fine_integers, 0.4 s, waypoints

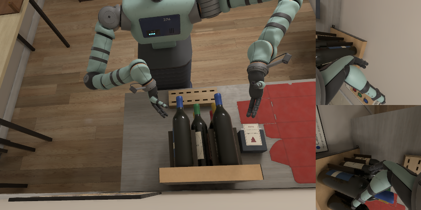R 493 2 356, 75 66 -8, 3 -16 -99, 81, tips 13 -10 103, 18 90 104, 3 90 105. L 559 287 560, 71 -46 53, -60 0 80, 81, tips 12 11 103, 18 -89 104, 3 -89 106. Base. Camera 799 59 1140, -39 -10 -91, 2 99 -12
49302,180,35630,-16017,5967,-7434,8060,1267,-1044,10294,1799,8976,10397,318,8956,10509,55908,28661,56026,10234,3498,12014,8060,1234,1051,10321,1768,-8943,10409,325,-8942,10570,0,0,0

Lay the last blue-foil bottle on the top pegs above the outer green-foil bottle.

48115,-2518,39728,-16063,5971,-7423,8060,1262,-1035,10295,1837,9027,10367,324,8939,10511,56011,28790,55940,10241,3513,12017,8060,1251,1013,10330,1717,-8866,10419,328,-8960,10567,-4,-10,-2
